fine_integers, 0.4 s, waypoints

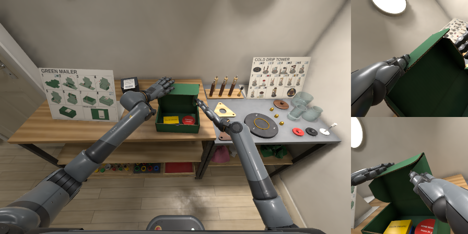R 569 -93 925, 9 90 -43, 98 1 22, 29, tips 58 103 74, 33 143 94, 6 154 100, -22 144 97. L 682 64 964, 46 -27 -85, -71 46 -53, 28, tips 58 -103 74, 33 -143 96, 6 -153 101, -22 -144 97. Base. Head 0 49. Camera 126 0 1434, 66 0 -75, 0 -100 0
56875,-9338,92452,-14632,-16890,-11566,2895,5754,10319,7403,3347,14346,9379,560,15382,10018,-2186,14415,9704,68152,6361,96365,-13300,24299,-6874,2799,5829,-10330,7378,3333,-14281,9631,560,-15277,10110,-2185,-14412,9737,0,0,0,8,8495

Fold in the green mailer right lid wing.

59439,-4722,92366,-16934,-15532,-12630,2730,5683,10295,7382,3355,14200,9673,560,15265,10196,-2195,14378,9731,68210,6475,95506,-13404,24436,-6578,2581,5725,-10332,7378,3232,-13761,10170,560,-15283,10094,-2192,-14421,9674,3,0,-5,10,8495
